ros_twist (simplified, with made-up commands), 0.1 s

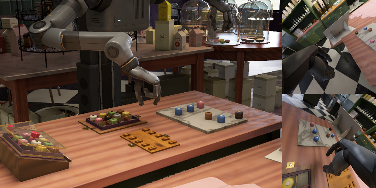R 547 -333 88, 0 0 -100, 76 65 1, 19, tips 17 22 124, 26 71 125, 6 44 75, -13 40 66. L 451 244 291, 0 0 -100, -100 0 0, 32, tips 17 -23 124, 26 -71 125, 6 -71 124, -15 -72 121. Camera 1509 -1360 506, -67 69 -27, 72 70 -1

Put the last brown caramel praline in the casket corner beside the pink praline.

right_twist: {linear: {x: 0.141, y: 0.177, z: 0.006}, angular: {x: 0.05, y: -0.05, z: -0.36}}
right_gripper: {position: 0.019}
right_thumb: {thumb_x: 0.000, thumb_y: 0.000, thumb_z: 0.000}
right_index: {index_x: 0.000, index_y: 0.000, index_z: 0.000}
right_middle: {middle_x: 0.000, middle_y: 0.000, middle_z: 0.000}
right_ring: {ring_x: 0.000, ring_y: 0.000, ring_z: 0.000}
left_twist: {linear: {x: 0.000, y: 0.000, z: 0.000}, angular: {x: 0.00, y: 0.00, z: 0.00}}
left_gripper: {position: 0.032}
left_thumb: {thumb_x: 0.000, thumb_y: 0.000, thumb_z: 0.000}
left_index: {index_x: 0.000, index_y: 0.000, index_z: 0.000}
left_middle: {middle_x: 0.000, middle_y: 0.000, middle_z: 0.000}
left_ring: {ring_x: 0.000, ring_y: 0.000, ring_z: 0.000}
